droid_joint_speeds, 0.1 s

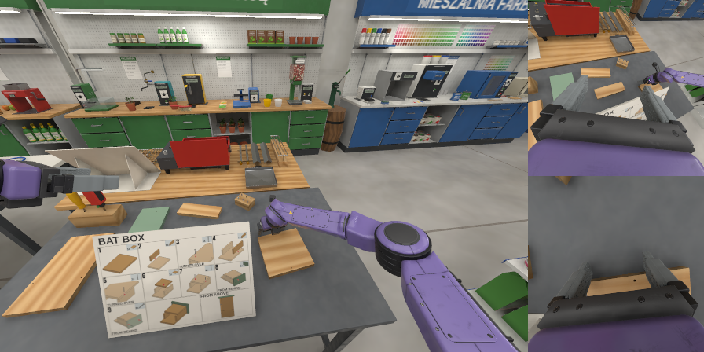R joints 87 14 71 70 59 63 31, 641 -25 27, 38 11 -92, 27 -96 0, 90. L joints 143 100 82 122 78 89 -17, 445 364 446, 76 -35 -55, -37 -93 7, 94. Torso joints 797. Base. Head 0 35. Camera 138 0 670, 82 0 -58, 0 -100 0

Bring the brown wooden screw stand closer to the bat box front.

[0.09, 0.32, -0.07, 0.64, -0.15, -0.06, 0.12, 0.04, 0.01, 0.00, 0.01, 0.02, 0.00, 0.01, 0.01, 0.00, 0.000, 0.000, 0.000, 0.00, 0.00, 0.00]
